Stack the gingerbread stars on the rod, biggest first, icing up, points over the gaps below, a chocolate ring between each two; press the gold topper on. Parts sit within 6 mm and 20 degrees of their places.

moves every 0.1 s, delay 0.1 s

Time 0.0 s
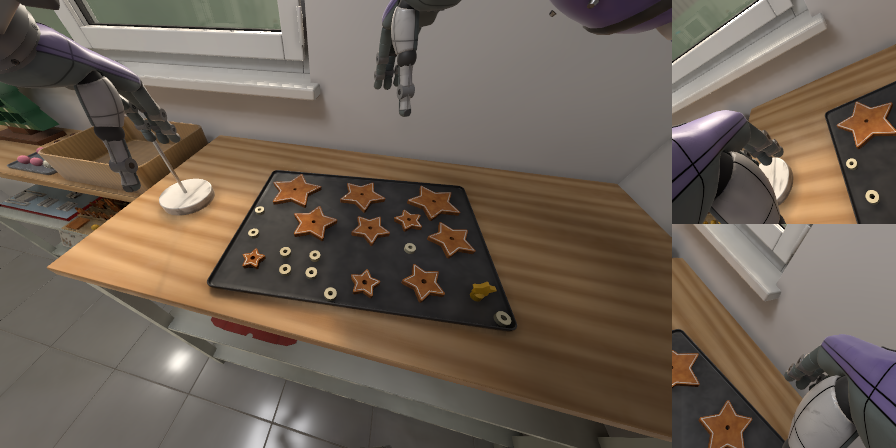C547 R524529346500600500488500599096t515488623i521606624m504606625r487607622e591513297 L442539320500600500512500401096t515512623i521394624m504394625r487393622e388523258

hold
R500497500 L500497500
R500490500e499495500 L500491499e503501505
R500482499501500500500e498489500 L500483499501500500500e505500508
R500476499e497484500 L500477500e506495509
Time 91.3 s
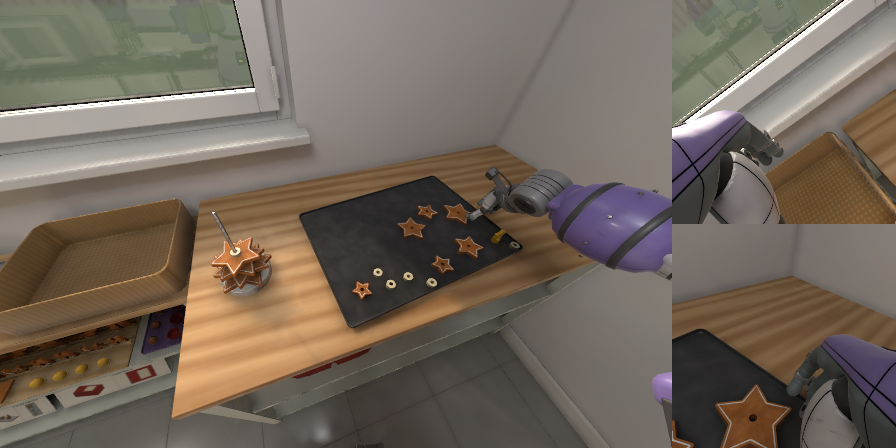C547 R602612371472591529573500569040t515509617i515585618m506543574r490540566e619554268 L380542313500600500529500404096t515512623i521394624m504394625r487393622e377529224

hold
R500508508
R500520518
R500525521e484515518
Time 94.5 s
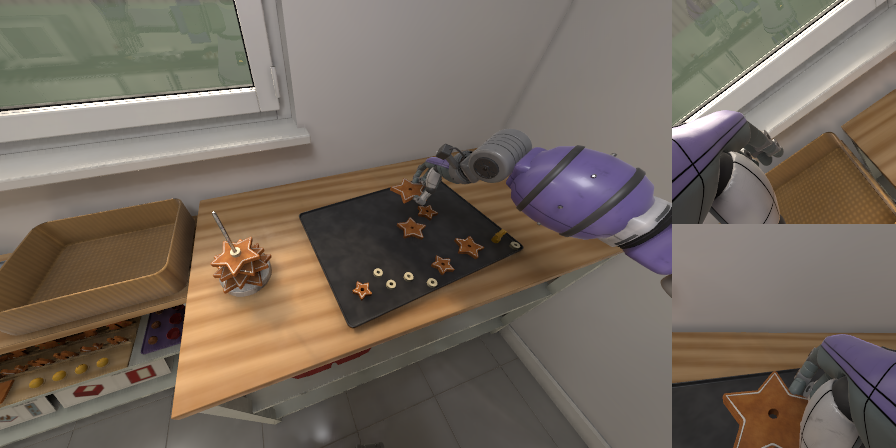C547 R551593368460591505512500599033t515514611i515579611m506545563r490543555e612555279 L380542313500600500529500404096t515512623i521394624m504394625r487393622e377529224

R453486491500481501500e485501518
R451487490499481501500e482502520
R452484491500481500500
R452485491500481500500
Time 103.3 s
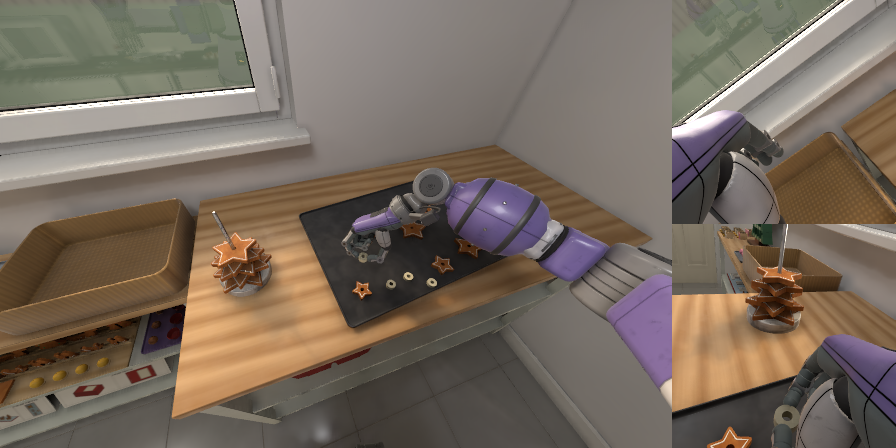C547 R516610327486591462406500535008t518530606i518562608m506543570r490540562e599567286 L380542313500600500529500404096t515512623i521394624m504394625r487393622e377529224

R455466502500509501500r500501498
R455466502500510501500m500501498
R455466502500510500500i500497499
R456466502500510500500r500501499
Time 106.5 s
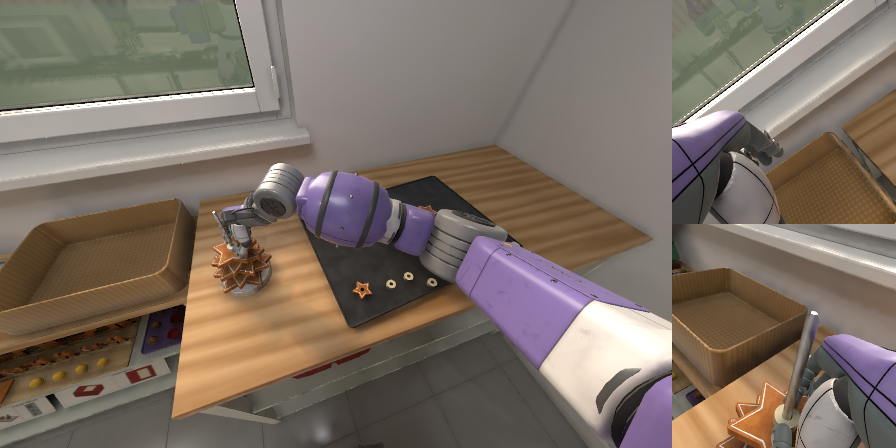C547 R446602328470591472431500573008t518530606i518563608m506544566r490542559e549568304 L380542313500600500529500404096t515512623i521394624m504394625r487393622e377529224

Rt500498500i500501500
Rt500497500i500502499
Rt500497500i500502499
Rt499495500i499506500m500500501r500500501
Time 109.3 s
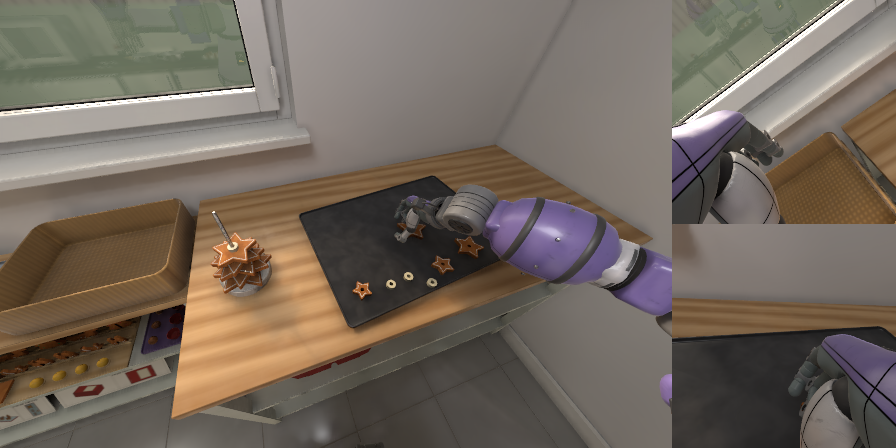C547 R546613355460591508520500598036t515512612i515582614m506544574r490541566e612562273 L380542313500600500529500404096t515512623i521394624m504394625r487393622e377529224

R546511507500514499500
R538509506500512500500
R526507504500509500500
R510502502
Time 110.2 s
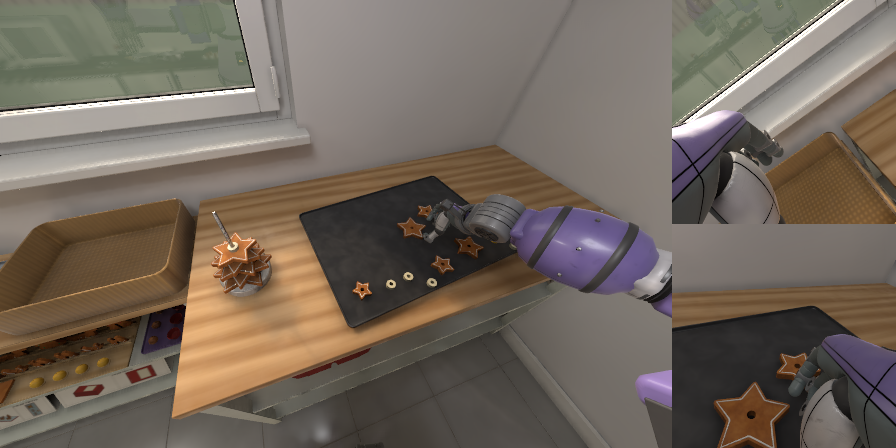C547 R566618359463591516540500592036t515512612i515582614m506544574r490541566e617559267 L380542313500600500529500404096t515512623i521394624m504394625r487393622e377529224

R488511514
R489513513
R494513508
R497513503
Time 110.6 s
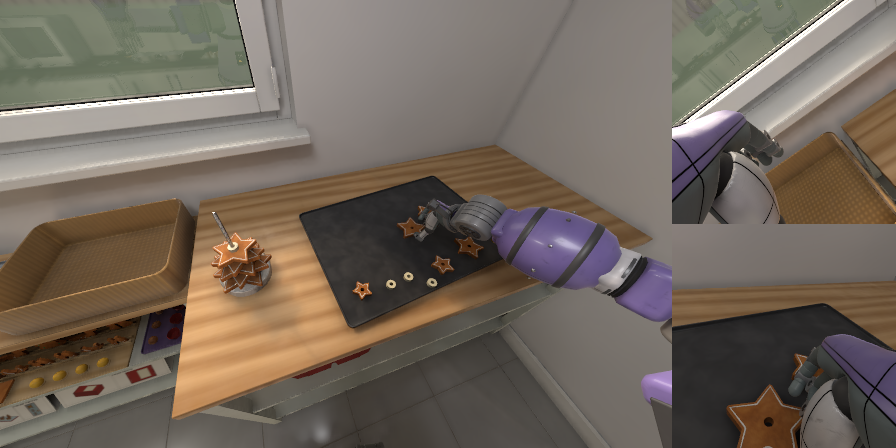C547 R562623363463591516540500592036t515512612i515582614m506544574r490541566e613564271 L380542313500600500529500404096t515512623i521394624m504394625r487393622e377529224

R498513500t501503496i501497496
R499510500t501505495i501495494
R499506501t501505495
R499503501i501496497
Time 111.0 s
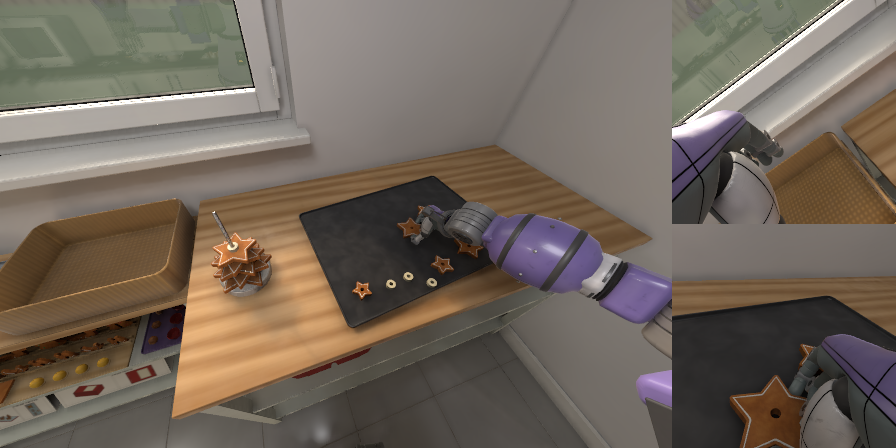C547 R561627364463591516540500592031t516515608i516579609m506544574r490541566e611567272 L380542313500600500529500404096t515512623i521394624m504394625r487393622e377529224

R500503500t500501500i500499500
Rt500504500i501495500m500500498r500500498
R500502500t500507500i501492500m500500497r500500497
Rt500508499i501492499m500500497
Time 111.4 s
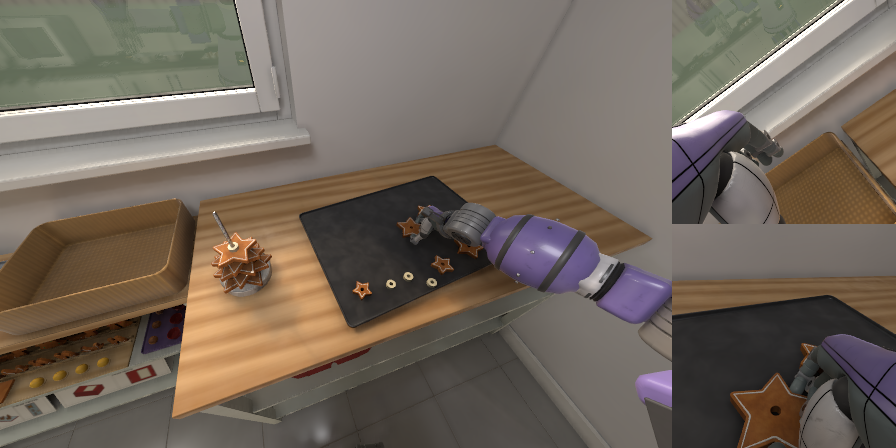C547 R561628364463591517540500592030t516516607i516578608m506544573r490541565e610567272 L380542313500600500529500404096t515512623i521394624m504394625r487393622e377529224

Ri501492498m500500497r500500497
R500501499m500500497r500500497
R499491499m500500497
R496479499500499500500m500500497r500500497
R485469496500496500500e505486504
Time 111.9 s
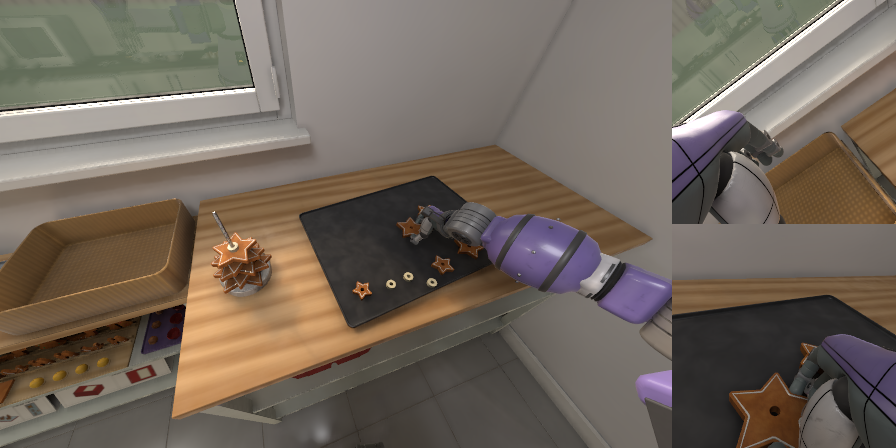C547 R561626364463591516540500592029t516517608i516577608m506544569r490541561e611567272 L380542313500600500529500404096t515512623i521394624m504394625r487393622e377529224

R472468492500492500500m500500497r500501497
R463470489500489500500
R457472487500487500500m500500497r500501498
R455473487500487500500
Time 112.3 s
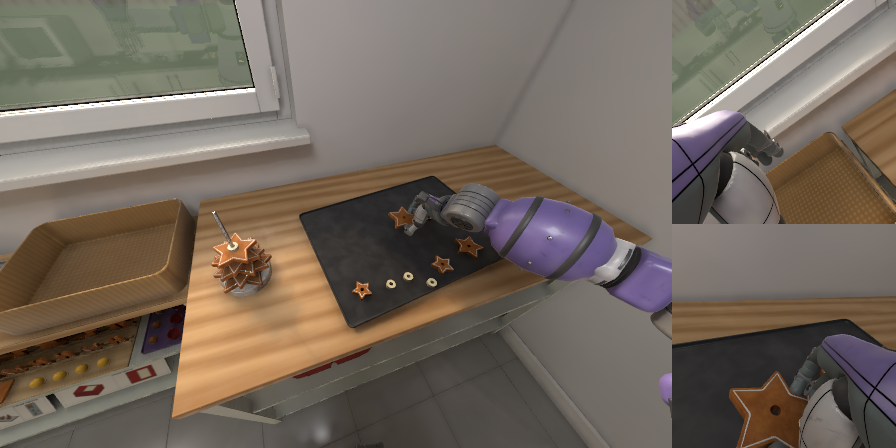C547 R550613361461591513530500595029t516517608i516577608m506544565r490541557e611563274 L380542313500600500529500404096t515512623i521394624m504394625r487393622e377529224

R454474487499487500500
R454474487499487500500m500501499r500501499
R455474487500487500500e485498520
R455474487500487501500e483496521
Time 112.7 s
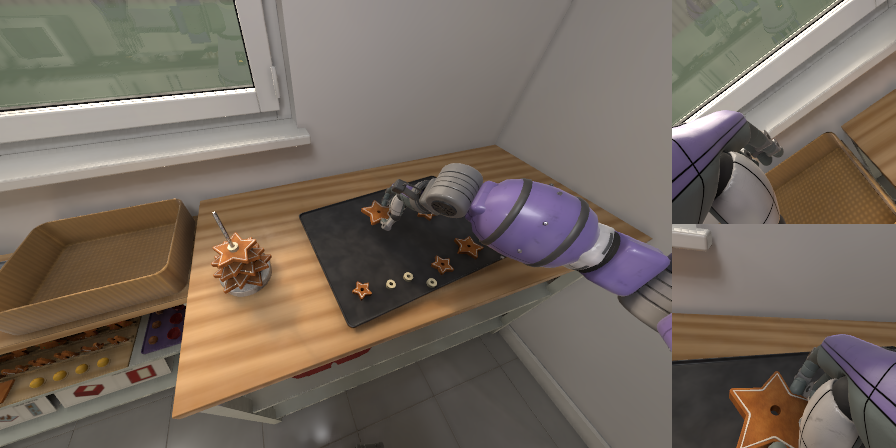C547 R530601355460592504511500599029t516517608i516577608m506544563r490542556e606563281 L380542313500600500529500404096t515512623i521394624m504394625r487393622e377529224

R454474487500487501500
R453473487500486500500
R455474487499487500500
R455473487500487500500
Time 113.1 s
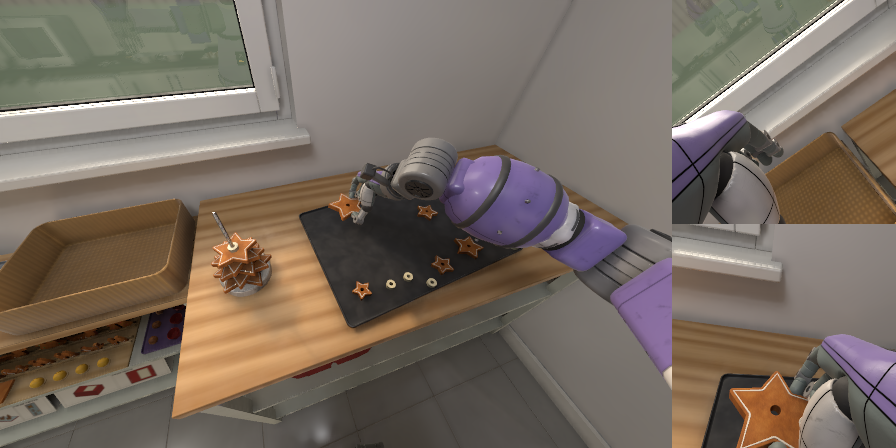C547 R509590348460591496490500600029t516517608i516577608m506545563r490543556e597562291 L380542313500600500529500404096t515512623i521394624m504394625r487393622e377529224

R454473487500487501500
R454474487500487501500e467490523
R454475487500487500500e466487522
R453478486500487500500e462489520
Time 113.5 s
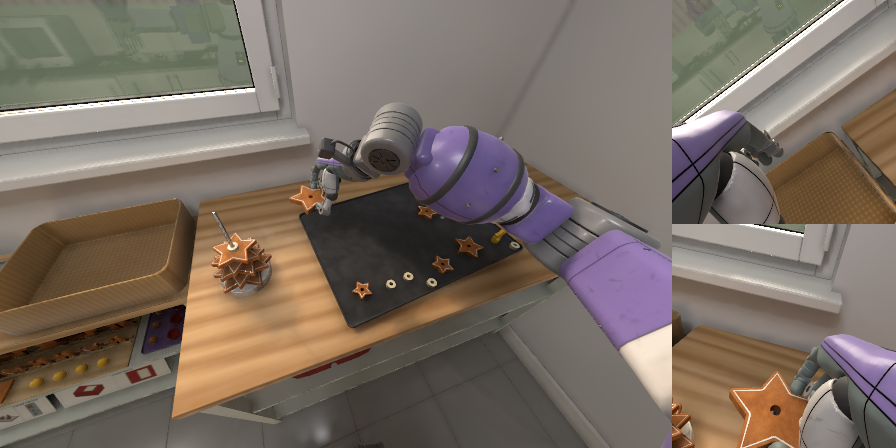C547 R489578342461591488471500596029t516517608i516577608m506545563r490543556e584559301 L380542313500600500529500404096t515512623i521394624m504394625r487393622e377529224

R452483486500487500500e461491516
R453489486500488500500e462493513
R460494488500490501500
R476499493500494501500
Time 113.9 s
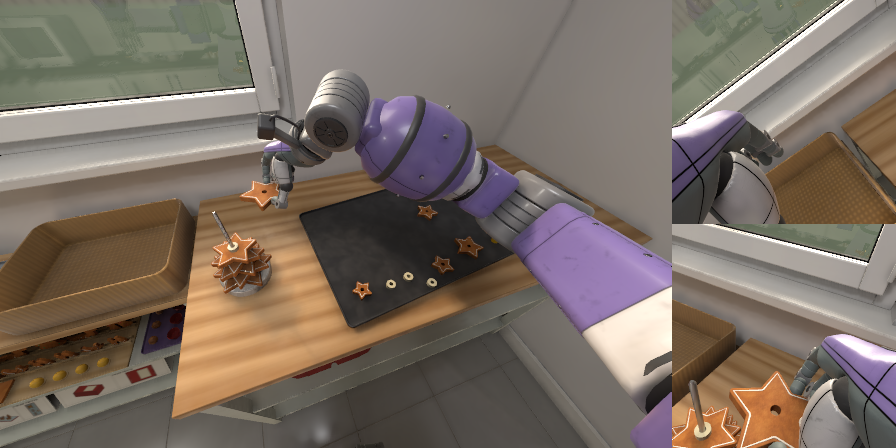C547 R469570336465592481453500588029t516517608i516577608m506545563r490543556e567555308 L380542313500600500529500404096t515512623i521394624m504394625r487393622e377529224

R493499498
hold
hold
hold
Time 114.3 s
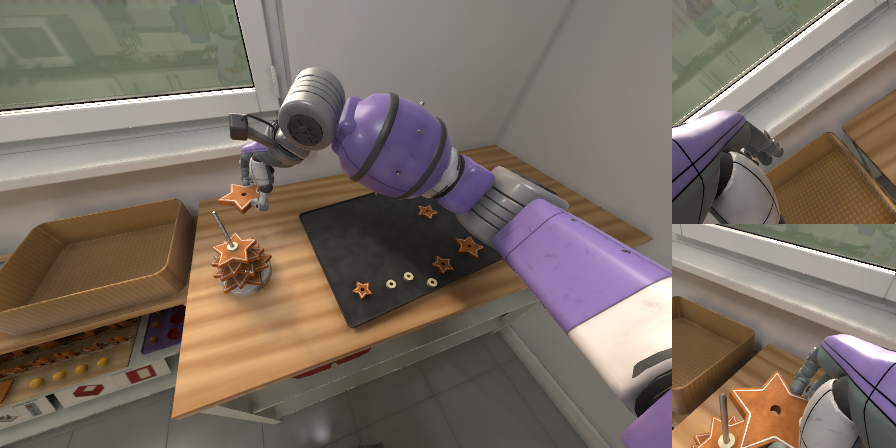C547 R463570334465591479448500586029t516517608i516577608m506545563r490543556e562554309 L380542313500600500529500404096t515512623i521394624m504394625r487393622e377529224

hold
R483500495502499497500
R467500489504497494500
R464500488504497493500
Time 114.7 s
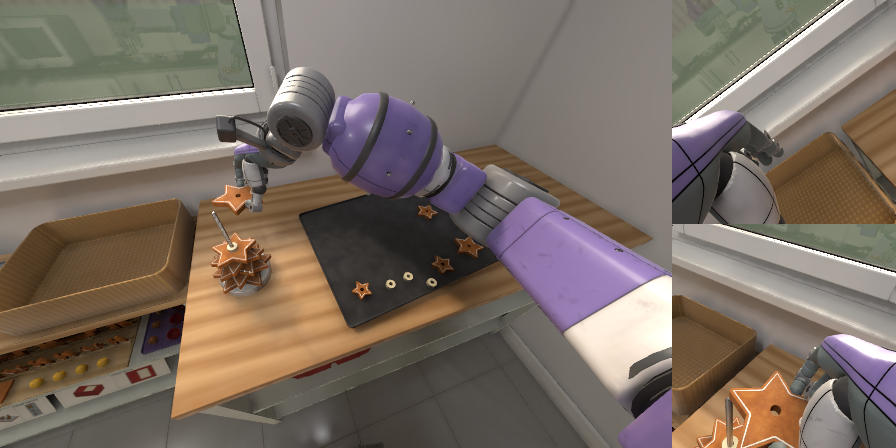C547 R458570332468593481447499585029t516517608i516577608m506545563r490543556e559554310 L380542313500600500529500404096t515512623i521394624m504394625r487393622e377529224

R473500491503499494500
R485503495502499497500
R495506498
R499509499
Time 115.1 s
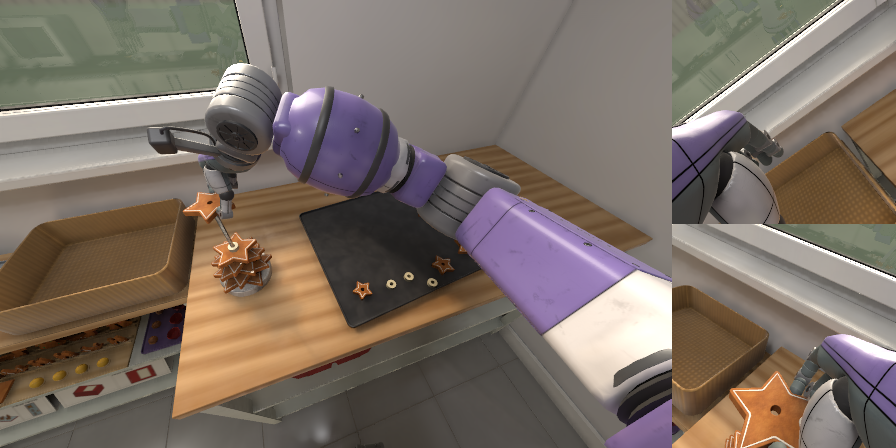C547 R449571329475595483445500584029t516517608i516577608m506545563r490543556e546550311 L380542313500600500529500404096t515512623i521394624m504394625r487393622e377529224

R499509500
R500511500
R500516500
R500528500e504512497
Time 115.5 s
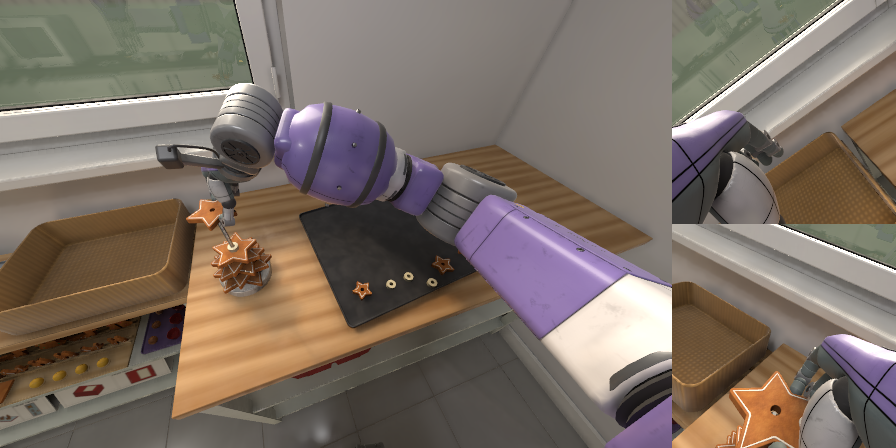C547 R448576329475595483445500584029t516517608i516577608m506545563r490543556e546553310 L380542313500600500529500404096t515512623i521394624m504394625r487393622e377529224

R500538500
R501542500
R500539500
R500530500
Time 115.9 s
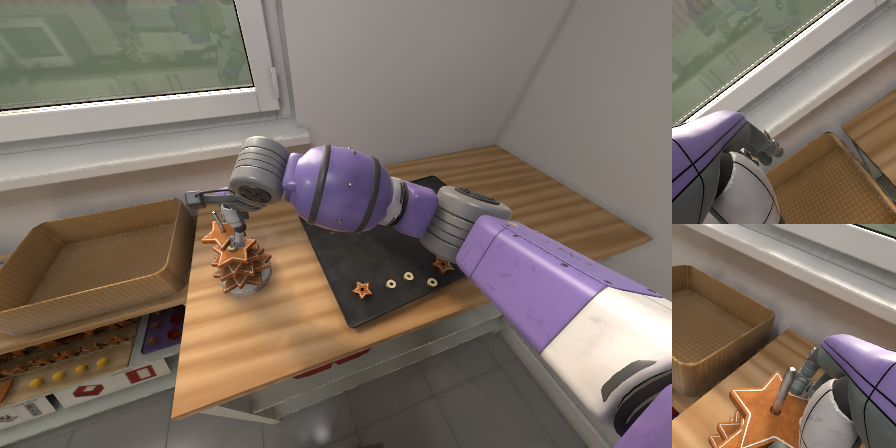C547 R448592329475595483445500584029t516517608i516577608m506545563r490543556e548560308 L380542313500600500529500404096t515512623i521394624m504394625r487393622e377529224

R500519500t500506499i500495499
R500508500t500502500i500498500
Rt500499501i500500501
Rt500498502i500501502
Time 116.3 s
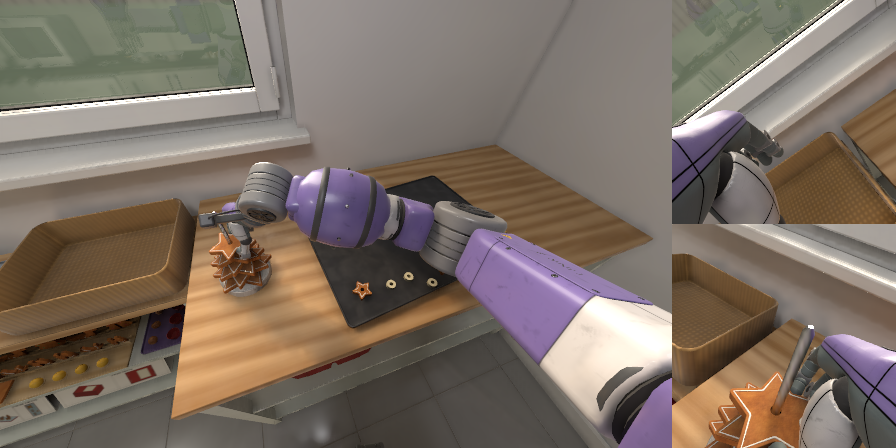C547 R448599329475595483445500584030t516517608i516578609m506545563r490543556e548565306 L380542313500600500529500404096t515512623i521394624m504394625r487393622e377529224

Rt500498503i500502504
Rt500498504i500502505
hold
R502498501t500498502i500502501m500499505r500499504
R507487505t499498501m500498507r500499505
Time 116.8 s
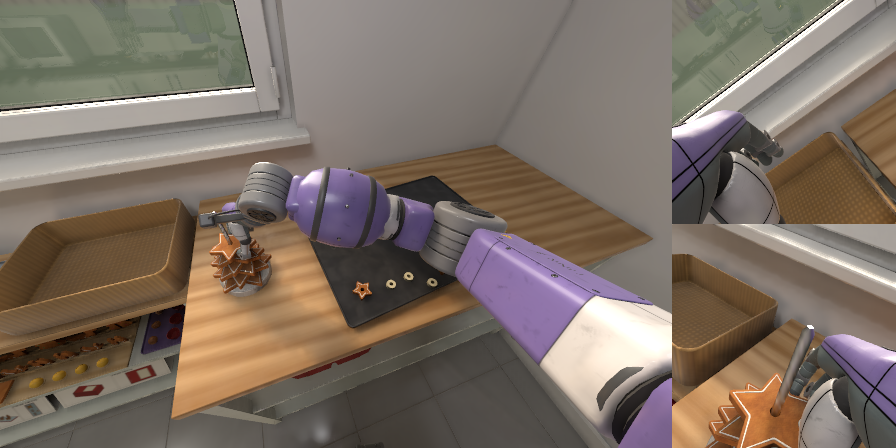C547 R448599329475595483445500584034t516514612i516580614m506545563r490543556e548565306 L380542313500600500529500404096t515512623i521394624m504394625r487393622e377529224

R515478510m500498508r500499506
R530481516500501500500i499501500m500500506r500499506e526487505
R544492520500503500500t501502496i500498496m500501505r500499506e539492500
R551501516499506501500t502508494i501492494r500499504e546500493
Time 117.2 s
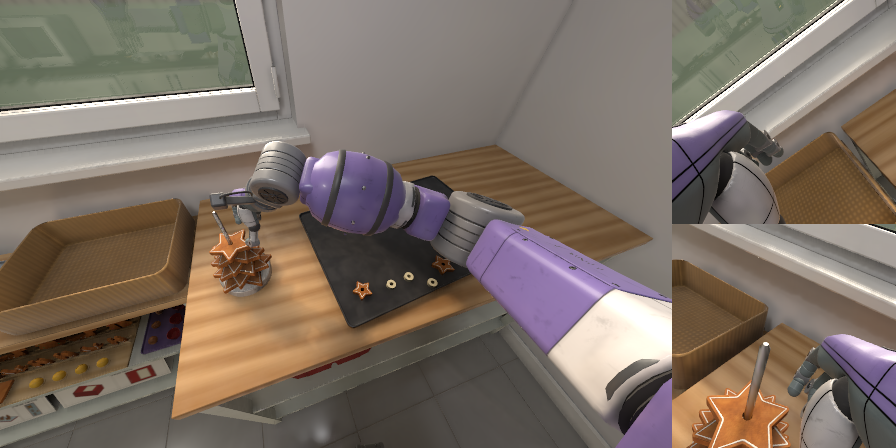C547 R456592333474595484446500584035t515512613i515582614m506543571r490541562e555561308 L380542313500600500529500404096t515512623i521394624m504394625r487393622e377529224

R554509509499508501500t501508496i501495498e549506487
R554515503499510502500t500502499i500498500m500500499r500500499e549509482
R554517499499511502500t500499498i500501498m500499500r499500500
R553518498498511502500t500503498i500498497r500500501
